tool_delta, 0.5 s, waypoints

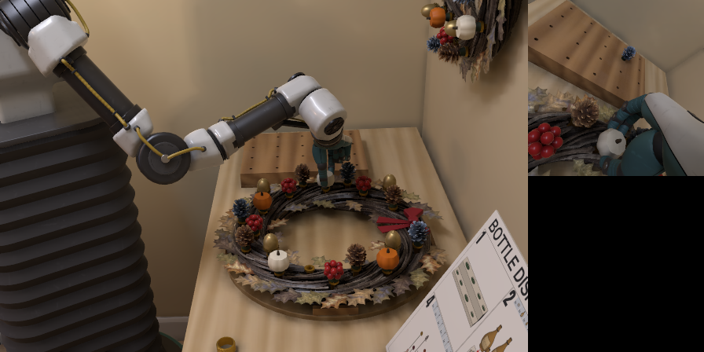R 97 668 1223, 1 100 0, 21 -1 98, 32, tips 16 24 124, 24 71 125, 7 71 124, -10 43 56, -22 42 51. Base. Camera 721, -3 47 88, 100 6 0

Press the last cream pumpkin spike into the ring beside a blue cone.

R500500497501501500485t502530490i498486496m499486496r500500500l501499501 B500500500
